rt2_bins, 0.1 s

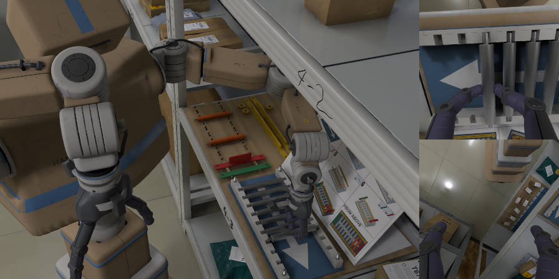R 368 -180 453, 0 0 -100, 0 100 0, 126, tips 0 -74 146, 0 74 147. L 422 338 60, 0 0 -100, -87 50 0, 13, tips 0 14 145, 0 -15 146. Base. Camera 783 -410 1046, -52 57 -64, 74 67 0

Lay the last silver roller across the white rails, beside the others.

0 128 128 128 128 128 128 0 128 128 128 128 128 128 127 128 127 128 128 128 255 128 129 129 128 127 130 128 128 128
